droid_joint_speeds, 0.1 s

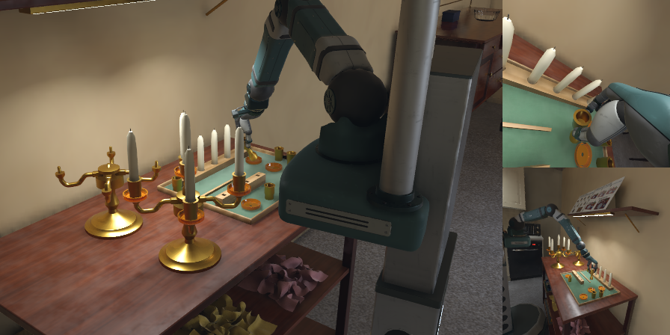R joints 47 62 80 1 -10, 526 -494 883, -7 -8 -99, 77 -64 0, 15, tips 15 27 124, 15 68 125, 6 45 63. Torso joints 735. Base. Camera -178 981 1503, 38 -83 -40, -90 -43 2

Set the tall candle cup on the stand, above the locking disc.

[-0.23, -0.29, 0.41, -0.15, 0.17, 1.00, 0.000, 0.011, 0.000, 0.000, 0.000, 0.000, 0.000, 0.000, 0.000, 0.000, 0.000, 0.000, 0.00]
